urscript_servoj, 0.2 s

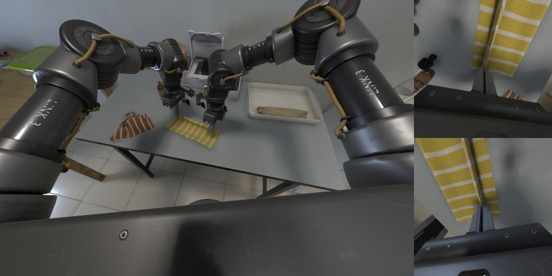R joints 103 6 -123 93 -54 18 120, 501 -64 35, -12 7 -99, 84 -53 -14, 4. L joints 98 -4 -130 56 -67 32 28, 611 106 35, -11 7 -99, -83 53 13, 2. Torso joints 629. Base. Head -5 58. Camera 119 -6 560, 53 -5 -85, -9 -100 0
servoj([1.7993, 0.1100, -2.1506, 1.6286, -0.9363, 0.3196, 2.0927]) # right
rq_move(246) # right
servoj([1.7143, -0.0667, -2.2607, 0.9745, -1.1720, 0.5645, 0.4901]) # left
rq_move(249) # left
set_torso([0.629])
set_base([0.000, 0.000, 0.0000])
set_head([-0.0889, 1.0106])

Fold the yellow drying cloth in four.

servoj([1.7892, 0.1067, -2.1576, 1.6113, -0.9344, 0.3208, 2.0809]) # right
rq_move(255) # right
servoj([1.7029, -0.0750, -2.2701, 0.9552, -1.1681, 0.5677, 0.4844]) # left
rq_move(255) # left
set_base([0.000, 0.000, -0.0003])
set_head([-0.0903, 1.0100])
